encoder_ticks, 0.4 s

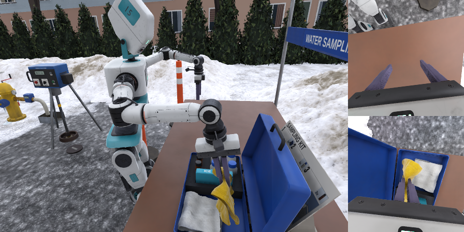R joints 88 87 -81 66 -93 85 -94, 408 -693 177, 19 -7 -98, -94 28 -20, 8. L joints 105 43 -108 92 101 -83 -151, 503 238 158, 0 0 -100, 30 96 1, 100. Torso joints 391. Base. Camera 219 -1204 667, 6 91 -42, 100 -8 -5
3053,3035,1125,2798,992,3011,973,8,3245,2538,822,3093,3192,1109,332,100,391,0,0,2048

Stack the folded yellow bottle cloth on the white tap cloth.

3009,3038,1102,2794,1017,2945,972,6,3245,2538,822,3092,3192,1109,332,100,391,0,0,2048
